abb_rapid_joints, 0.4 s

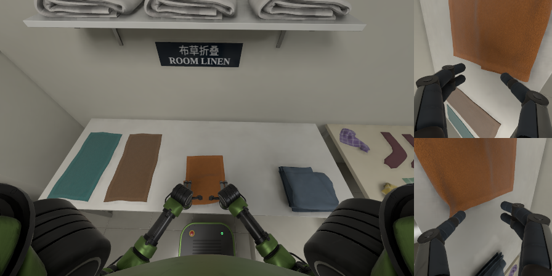R joints -35 -24 113 1 -90 34, 343 -94 925, 61 1 -79, 79 0 61, 63, tips 0 -40 146, 12 39 147, -12 39 147. L joints -32 -25 113 1 -90 32, 343 108 925, 61 0 -79, -79 -1 -61, 63, tips 0 41 146, 12 -39 147, -12 -39 147. Torso joints 807. Base. Head 0 55. Camera 102 0 1802, 57 0 -82, 0 -100 0
T_ROB_R: MoveAbsJ [-34.7,-24.3,112.7,1.4,-90.1,34.3], vmax, fine, tool0;
T_ROB_R: g_MoveTo 62.5;
T_ROB_R: Set_thumb [0.0,-40.4,145.8];
T_ROB_R: Set_index [11.5,39.3,146.9];
T_ROB_R: Set_middle [-11.5,39.2,146.8];
T_ROB_L: MoveAbsJ [-31.6,-25.3,113.5,1.4,-90.1,32.1], vmax, fine, tool0;
T_ROB_L: g_MoveTo 63.0;
T_ROB_L: Set_thumb [0.0,40.8,145.8];
T_ROB_L: Set_index [11.5,-39.1,147.1];
T_ROB_L: Set_middle [-11.5,-39.4,147.0];
Set_torso [807.2];
Set_base [0.0,0.0,0.0];
Set_head [0.0,54.9];

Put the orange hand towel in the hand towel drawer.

T_ROB_R: MoveAbsJ [-24.5,-11.2,104.2,3.4,-101.0,24.5], vmax, fine, tool0;
T_ROB_R: g_MoveTo 77.5;
T_ROB_R: Set_thumb [0.0,-48.5,145.8];
T_ROB_R: Set_index [11.5,47.3,146.9];
T_ROB_R: Set_middle [-11.5,47.3,146.8];
T_ROB_L: MoveAbsJ [-21.6,-12.0,105.0,3.5,-101.1,22.5], vmax, fine, tool0;
T_ROB_L: g_MoveTo 77.3;
T_ROB_L: Set_thumb [0.0,48.5,145.8];
T_ROB_L: Set_index [11.5,-47.2,147.1];
T_ROB_L: Set_middle [-11.5,-47.4,147.0];
Set_base [0.1,0.0,0.0];
Set_head [-0.1,54.9];
